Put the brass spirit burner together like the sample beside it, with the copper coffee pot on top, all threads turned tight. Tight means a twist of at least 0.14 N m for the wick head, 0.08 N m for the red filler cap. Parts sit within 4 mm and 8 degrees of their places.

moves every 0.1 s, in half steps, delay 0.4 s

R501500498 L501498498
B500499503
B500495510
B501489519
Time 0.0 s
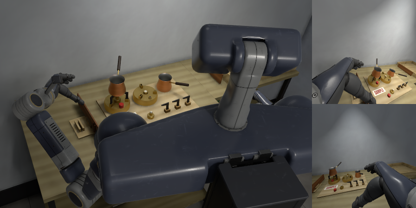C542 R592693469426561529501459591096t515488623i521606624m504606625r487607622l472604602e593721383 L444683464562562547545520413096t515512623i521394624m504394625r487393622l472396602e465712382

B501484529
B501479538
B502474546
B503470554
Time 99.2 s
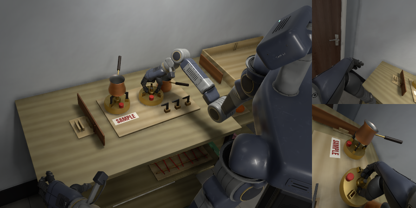C542 R514747548500600500401500512033t515523625i524571625m506571625r490540566l479539559e588725496 L454696378495562578597520490096t515512623i521394624m504394625r487393622l472396602e534725351

hold
Ri500496500m500495500
R502500499t500500499i500496501m500500499
R502504499t501512497i499496499m500494498r500501499l500501499
R502508499t502524492i499491497m500489496r500500497l501501498
R502510499t503533488i498487495m499485494l501501497
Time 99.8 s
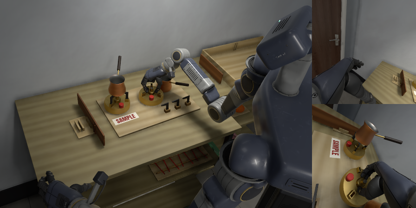C542 R514747548500600500401500512028t515526625i524568625m506568626r490540566l479539559e588725496 L454696378495562578597520490096t515512623i521394624m504394625r487393622l472396602e534725351

R502510499498500499500i498487496r500500497
R501512498r500500497l500500498
Rl500500498
R500514500r500500497l500500498
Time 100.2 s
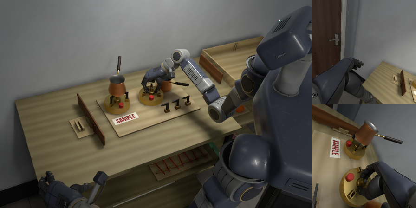C542 R514748548499600501401499512025t515527624i524567625m506567625r491540564l479540557e588725496 L454696378495562578597520490096t515512623i521394624m504394625r487393622l472396602e534725351

hold
Rt505531488r499500497l500501498
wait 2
Ri498486496r500501499l500501498
R501514498500514500500
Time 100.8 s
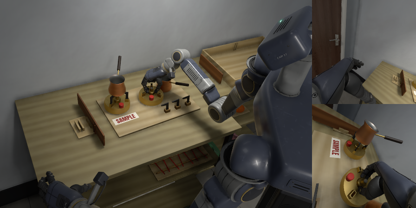C542 R514748548499600500401499512024t514527624i523567625m505566624r490540559l479540553e588725496 L454696378495562578597520490096t515512623i521394624m504394625r487393622l472396602e534725351

R501514498498538499500
R501514498498554499500r500501499
R502514499501558498500
R502514501501558498500
R502514501498556499500t510531489r500502499
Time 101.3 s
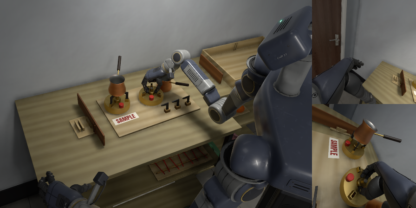C542 R514748548499600500403499525024t513527624i523567625m505567624r490541557l478542551e589726494 L454696378495562578597520490096t515512623i521394624m504394625r487393622l472396602e534725351

R502512501498552499500
R503514503500548500500
R504514501500540500500t514531489
R502512501498534499500
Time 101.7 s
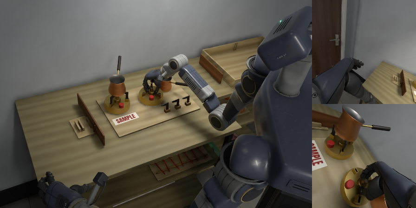C542 R513748548500600500422500562024t509528623i524566625m505567625r490542556l478542551e588729487 L454696377495562578597520490096t515512623i521394624m504394625r487393622l472396602e534725350

R502512501498524499500
R504512501
Rt515531488
R504514501498504499500
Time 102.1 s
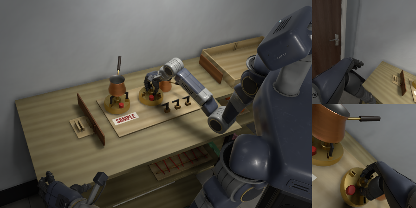C542 R513749548500600500444499583023t510528624i524566625m505567624r490543556l478542551e587729485 L454696378495562578597520490096t515512623i521394624m504394625r487393622l472396602e534725351

hold
hold
R504512501499486498500t509517496i498493498m500493498
R504512501499470498500t500499500i500499500m500499500
R504508501498466499500t499499500i500501500m500502500
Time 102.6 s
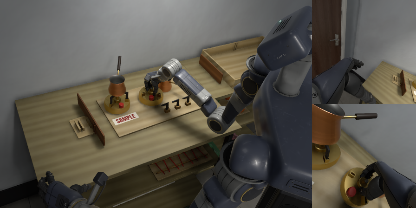C542 R513749548499600501447499585023t510528624i524565625m505567624r490543556l478542551e587729485 L454696378495562578597520490096t515512623i521394624m504394625r487393622l472396602e534725351

R504504499498466499500m500501500
R504494499498476499500t498500500i500501500m500502500
R504488499500488500500t498498500i500502500m500502500
R502488499t499497500i500503500m500504500
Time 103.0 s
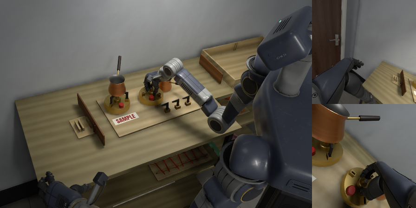C542 R513749548500600501435499576026t511526624i524566625m505567625r490543556l478542551e588729486 L454696378495562578597520490096t515512623i521394624m504394625r487393622l472396602e534725351

Ri500503500
Rm500499500
Rt503498500i499500500m501499500r500498504l501498502
Rt504499500r500499504l501498505
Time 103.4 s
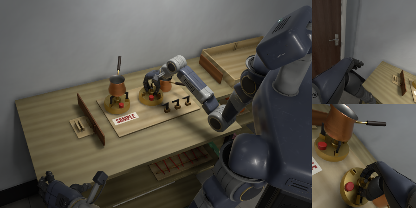C542 R514748548500600500424500565031t510524624i524569625m505570625r490543556l478542551e588729487 L454696378495562578597520490096t515512623i521394624m504394625r487393622l472396602e534725350

Rr500498507l500499504
R502498501t502500500l500500503
R502500501i500501500r500499504l500500503
R502500501t501500500m500501500l500500502
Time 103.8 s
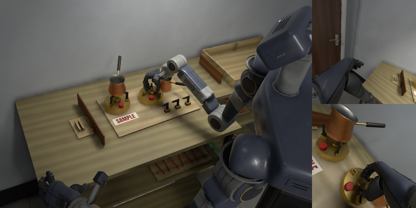C542 R514747548500600500424500565034t511522624i524571625m506571625r490542558l479540552e588729487 L454696378495562578597520490096t515512623i521394624m504394625r487393622l472396602e534725350

R502500501t501500500r500500502l500500502
hold
hold
R502480499r500500501l501500501
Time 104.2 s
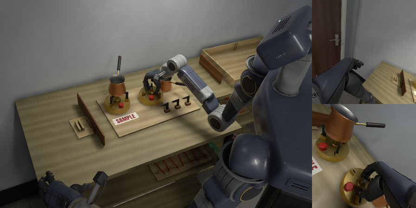C542 R514747548500600500424500565035t514522624i523571625m506571625r490540564l478540557e588729487 L454696378495562578597520490096t515512623i521394624m504394625r487393622l472396602e534725351

R507460498500502500500t501504500i500497500m500497500l501499501
R524444489500508500500t501505500i500496500m500496500
R547442475501516498500i500496500
R575460460503522497500t500504500i500496500m500496500
R593482448503526497500t500503500i500496500m500496500
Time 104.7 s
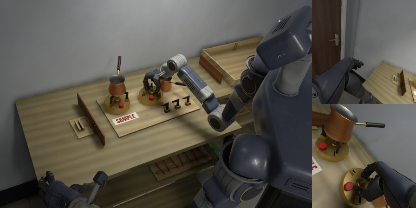C542 R514746548500600500424500565036t514522624i524572625m506572625r490540566l478540559e588729488 L454696378495562578597520490096t515512623i521394624m504394625r487393622l472396602e534725351

R597502448501526496500t500506499i500498500m500498500r500500499
R592516452501524496500t500501500i500498500m500498500r499500500
R567524466501520496500t500506498i500497499m500497499r500500499
R541526481501516496500t500499500i500499500m500499500r500500501
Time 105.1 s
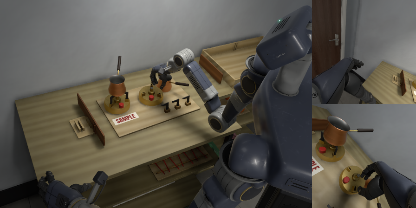C542 R526734542501600502434499575025t515527624i524567625m506567625r490540566l479539559e592731481 L454696378495562578597520490096t515512623i521394624m504394625r487393622l472396602e534725351

R519518491t500504500i500498500m500499500r500500499
Rt501509498i499496499m500497499r500500497l500500498
Rt500497501i500501501m500501501r499500500l500500501
Rr500500501l500500501
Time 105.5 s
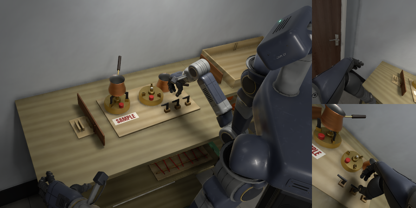C542 R542737533503600503446499584018t515531624i524564625m506564625r490540566l479539559e600734469 L454696378495562578597520490096t515512623i521394624m504394625r487393622l472396602e534725350

R502502501t499493502i501503501
R500514500501502496500
R498526499502502492500t500504500i500495500m500496500
R499530498504500493500t500506500i500494500m500495500
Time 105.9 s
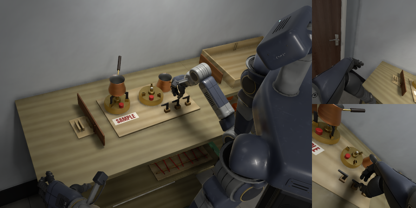C542 R544739532504600503449500586014t516534623i523562625m506563625r490540565l479539559e601734466 L454696378495562578597520490096t515512623i521394624m504394625r487393622l472396602e534725350

R502526499503500497500t500503500i500497500m500497500
R502516499t500505499i500497499m500498499l500500499
Rt500500499i500499500m500499500l501500500
R502500501t500504499i499497499m500498499l500500499
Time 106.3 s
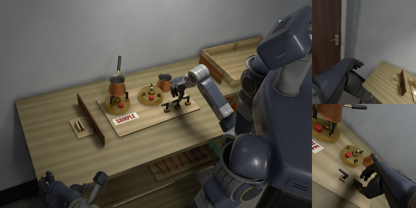C542 R544743532508600504450500587016t515532624i524562626m506562626r490540566l479539560e603734464 L454696378495562578597520490096t515512623i521394624m504394625r487393622l472396602e534725351

Rt500501500i500497500m500497500l500500501
Rt500502501i500495500m500496500
Rt500502501m500496501
Rt500503500i500495500m500496500
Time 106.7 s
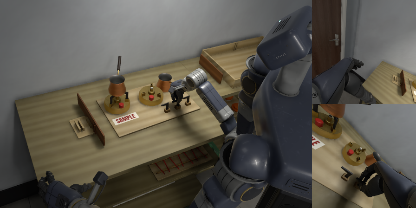C542 R544746532509599505450500587008t515536624i524558625m506559625r490540566l479539559e603734463 L454696378495562578597520490096t515512623i521394624m504394625r487393622l472396602e534725351

Rt499500500i500499500m500495500
Rt500505499i499498499m500499499l500500499
Rt501511497i499496498m500497498r500500498l501500498
Rt502517494i498494497m500496497r500500497l501500497
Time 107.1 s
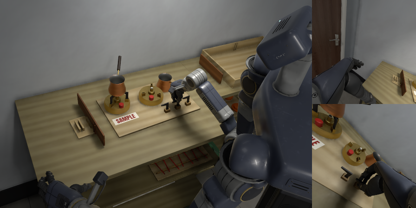C542 R544746532509599505450500587003t515537625i524554626m506555626r490540566l478539560e603734463 L454696378495562578597520490096t515512623i521394624m504394625r487393622l472396602e534725351

Rt502515494i498493497m500494496r500500497
Ri498492497m499493497r500500497l501500497
Rt501513495r500500497
Rm499493497r500500497l501501497
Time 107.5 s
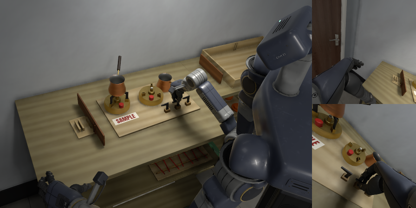C542 R544746532509599505450500587000t515539625i524553625m506554625r490540565l479539559e603734463 L454696378495562578597520490096t515512623i521394624m504394625r487393622l472396602e534725351

hold
R502496501r500501497l500500498
R502482501l500500498
R500468500500504500500
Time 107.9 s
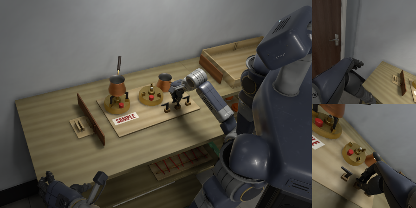C542 R544746532509599505450500587000t515539624i524553625m506554625r490540561l479539555e603734463 L454696378495562578597520490096t515512623i521394624m504394625r487393622l472396602e534725351

R494464505499518502500r499501498l500501499
R484464512497534503500
R466462521496550505500
R452458529498564506500r500501499l500501499
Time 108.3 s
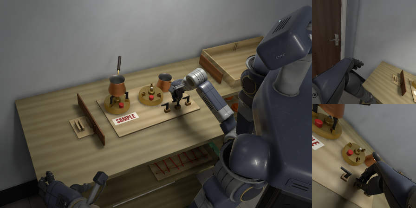C542 R544744532509599505450500587000t515539624i524553625m506554625r491541558l479540553e602734465 L454696378495562578597520490096t515512623i521394624m504394625r487393622l472396602e534725351

R442458533498572506500e412464586
R438460532500574508500
R447470530500568508500
R460480523502558507500e423460521
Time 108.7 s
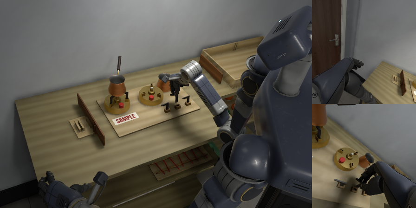C542 R538736536507600501479501598000t515539624i524553625m506554625r490541557l479540552e590731479 L454696378495562578597520490096t515512623i521394624m504394625r487393622l472396602e534725351

R475492515503544505500e440472497
R488500507501530502500e460484486
R497502503501514502500e480492490
hold
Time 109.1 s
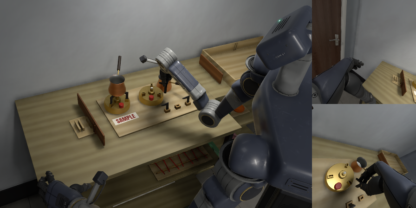C542 R525728543501600498532501595000t515539624i524553625m506554625r490542556l478541551e571722490 L454696378495562578597520490096t515512623i521394624m504394625r487393622l472396602e534726351

R502500501500500500500
hold
hold
R502500499
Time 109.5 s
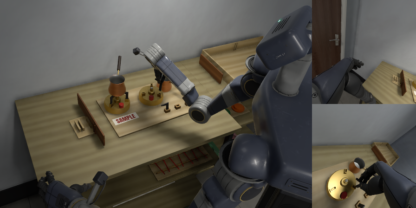C542 R522728544499600499549501587000t515539624i524553625m506554625r490542556l478541551e566720488 L454696378495562578597520490096t515512623i521394624m504394625r487393622l472396602e534725351

R502504499502500499500
R501508498504502499500
R501510498504502499500
R502510499
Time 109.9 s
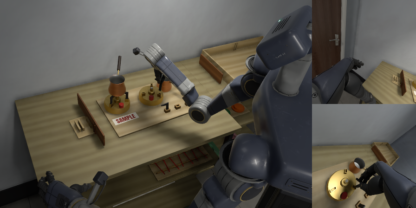C542 R522728544499600499549501587000t515539624i524553625m506554625r490542556l478541551e566720488 L454696378495562578597520490096t515512623i521394624m504394625r487393622l472396602e534725351

R502508499
R502508501
R502510501
R502510499
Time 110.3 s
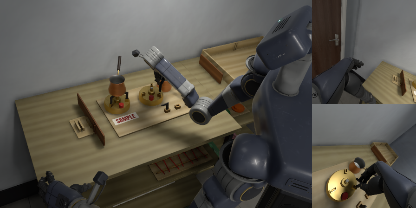C542 R522731544500600502550498586000t515539624i524553625m506554625r490542556l478541551e567721487 L454696378495562578597520490096t515512623i521394624m504394625r487393622l472396602e534725351

R502510499
R502510501
R502508501
R502508499
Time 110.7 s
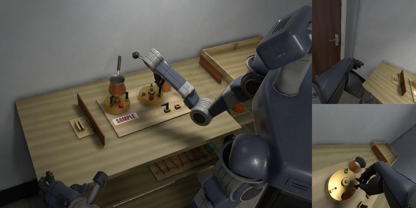C542 R522733544500600502550498586000t515539624i524553625m506554625r490542556l478541551e568721487 L454696378495562578597520490096t515512623i521394624m504394625r487393622l472396602e534725351

R502510499
R502510501
R502510501
R502510499
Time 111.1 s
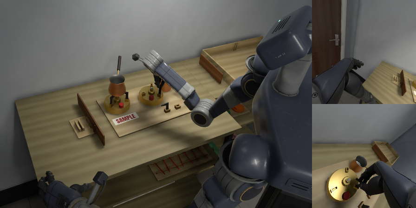C542 R522735544500600502550498586000t515539624i524553625m506554625r490542556l478541551e569722486 L454696378495562578597520490096t515512623i521394624m504394625r487393622l472396602e534725351

hold
hold
hold
Rt501507498i499496499m500497499
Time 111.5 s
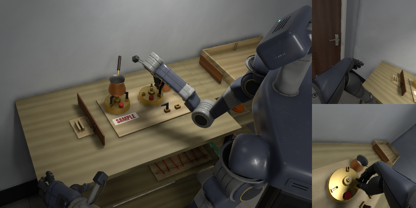C542 R522738544500600502550498586000t515539624i524553625m506554625r490542556l478541551e569723485 L454696378495562578597520490096t515512623i521394624m504394625r487393622l472396602e534725351

Rt500501500i500499500m500499500
Rt500499500i500501500m500502500
R502500501t500498500i500503500m500503500
Rt500497500i500505500m500504500
Rt500492500i500509500m500507500r500499502l500499501
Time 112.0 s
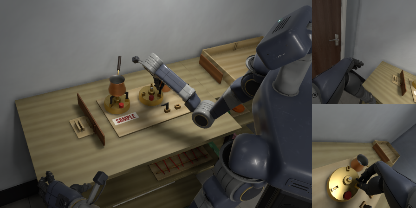C542 R522738544500600502550498586000t515539624i524553626m506554625r490542556l478541551e570723485 L454696378495562578597520490096t515512623i521394624m504394625r487393622l472396602e534725351

Rt500494500m500506500r500497503l501497503
Rr500499506l500498505
Rm500502500r500499504
Rr500500503l501500503
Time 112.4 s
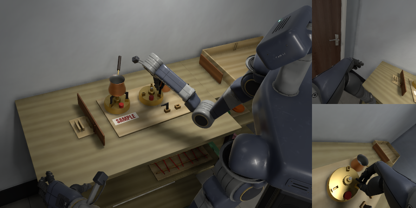C542 R522738544500600502550498586010t515534625i524559626m506559625r490542556l478541551e570723485 L454696378495562578597520490096t515512623i521394624m504394625r487393622l472396602e534725351

Rr500500502l501500502
Rr500500502
Rr500500502l500500502
Rr500500502
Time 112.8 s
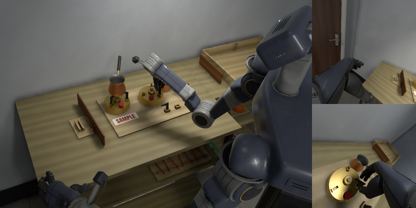C542 R522738544500600502550498586018t515530624i524564626m506563625r490540563l479539557e570723485 L454696378495562578597520490096t515512623i521394624m504394625r487393622l472396602e534725351

Rr500500502
R502490501l500500501
R502474499500498500500
R504468493500488500500t500499500i500501500m500501500
R508472486498470499500
R515480471499450498500
R521486456499434496500
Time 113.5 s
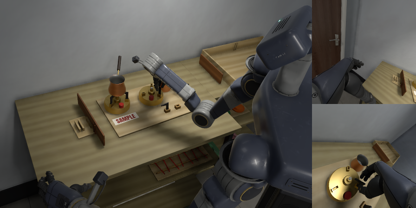C542 R522736544500600502550498587018t515530624i524564626m506563625r490540566l478539559e569722486 L454696378495562578597520490096t515512623i521394624m504394625r487393622l472396602e534725351

R526494447497428495500
R527504443497424495500
R526518447499428496500
R521530456501438498500
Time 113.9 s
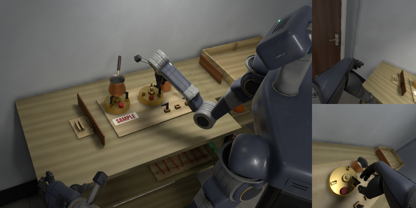C542 R524731540501600501530498596020t515530624i524564626m506564625r490540566l478539559e573725484 L454696378495562578597520490096t515512623i521394624m504394625r487393622l472396602e534725351

R517536472499452498500
R510534486499470498500
R506524495500484500500
hold
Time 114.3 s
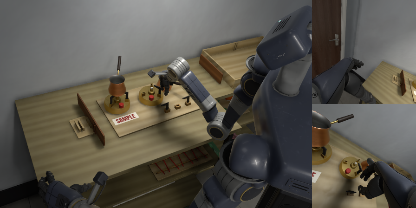C542 R530733527504600502468499595020t515529624i524565626m506564625r490540566l478539559e591733473 L454696378495562578597520490096t515512623i521394624m504394625r487393622l472396602e534725351

R502502501
hold
hold
R500512500504502495500
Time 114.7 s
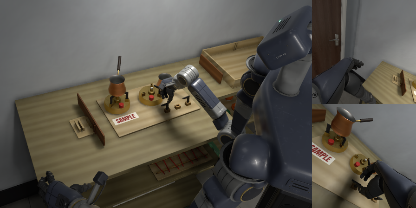C542 R531739524504600502449500586020t515529624i524565626m506564625r490540566l478539559e597734468 L454696378495562578597520490096t515512623i521394624m504394625r487393622l472396602e534725351

R498526499505502491500t500505500i500495500m500496500
R500530500i500494500m500495500
R502526501502500499500t500505500m500495500
R502514499t500505499i500497499m500498499
R502504499500500500500t500501500m500499500
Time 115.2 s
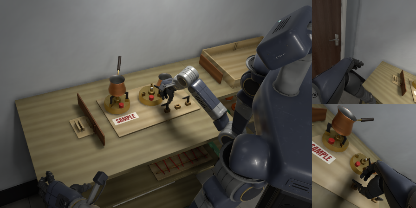C542 R531742524507600504450500587020t515529624i524564626m506564625r490540566l478539559e597734468 L454696378495562578597520490096t515512623i521394624m504394625r487393622l472396602e534725351

hold
Rt500502500i500497500m500497500
Rt500504500i500496500m500495500
Rt500505500m500495500
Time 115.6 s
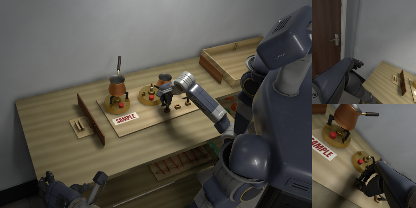C542 R531746524509599505450500587009t515535624i524559626m506559625r490540566l478539559e599734466 L454696378495562578597520490096t515512623i521394624m504394625r487393622l472396602e534725351

Rt500504500i500496500m500495500
Rt500502499i500499500m500499499
Rt501507497i499497499m500497498r500500499l501501499
Rt501513495i498495498m499495497r500500497l501500497
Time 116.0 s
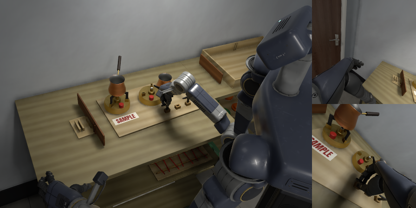C542 R531746524509599505450500587002t515538625i524555625m506555626r490540566l478539559e599734466 L454696378495562578597520490096t515512623i521394624m504394625r487393622l472396602e534725351

Rt501514495m499494497l501501497
Rt501514495i499494497m499493497r500500497
Rr500500497l501500498
Rl500500498
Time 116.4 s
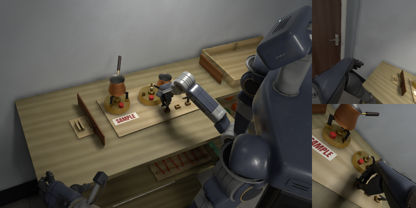C542 R531746524509599505450500587000t515539624i524554625m506554625r490540565l479539558e599734466 L454696378495562578597520490096t515512623i521394624m504394625r487393622l472396602e534725351

Rr500500497l500500498
hold
R502496501i498494498r500501497l500501498
R502482501
